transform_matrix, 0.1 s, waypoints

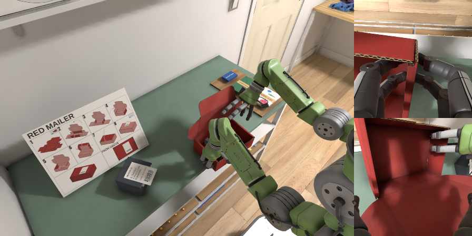R 521 -65 946, 6 58 -81, 1 81 58, 126, tips 18 -97 131, 18 96 133, -18 96 133, -18 -97 133. L 474 123 832, 9 -4 -100, -2 100 -4, 4, tips 18 9 143, 18 -11 143, -18 -14 145, -18 5 141. Base. Camera 149 587 1703, 52 -44 -73, -64 -76 0
right matrix: -0.998 0.006 0.056 0.521 0.038 0.815 0.579 -0.065 -0.042 0.580 -0.814 0.946; gripper: 0.126; thumb: 0.018 -0.097 0.131; index: 0.018 0.096 0.133; middle: -0.018 0.096 0.133; ring: -0.018 -0.097 0.133
left matrix: -0.996 -0.023 0.091 0.474 -0.027 0.999 -0.040 0.123 -0.090 -0.042 -0.995 0.832; gripper: 0.004; thumb: 0.018 0.009 0.143; index: 0.018 -0.011 0.143; middle: -0.018 -0.014 0.145; ring: -0.018 0.005 0.141
base: 0.000 0.000 0.000

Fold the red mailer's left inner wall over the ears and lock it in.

right matrix: -1.000 -0.017 0.001 0.506 -0.015 0.930 0.366 -0.159 -0.007 0.366 -0.931 0.942; thumb: 0.018 -0.100 0.128; index: 0.018 0.101 0.130; middle: -0.018 0.101 0.130; ring: -0.018 -0.101 0.130
left matrix: -0.996 -0.025 0.088 0.489 -0.028 0.999 -0.039 0.124 -0.087 -0.041 -0.995 0.830; gripper: 0.000; thumb: 0.018 -0.004 0.136; index: 0.018 0.009 0.132; middle: -0.018 0.010 0.133; ring: -0.018 -0.015 0.130
